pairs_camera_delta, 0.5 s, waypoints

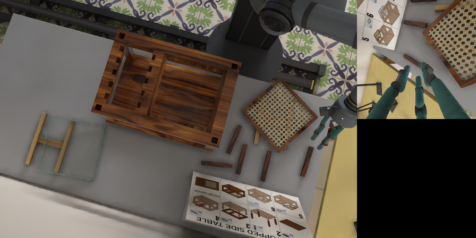R 526 83 1250, -24 64 73, -73 -61 30, 35. Base. Camera 1350, 0 -15 -99

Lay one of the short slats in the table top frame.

position x=-4 y=+33 z=+9 rotation rx=-4.5 ry=+4.2 rz=+2.5 | base forward=+0 left=+0 turn_left=+0.0
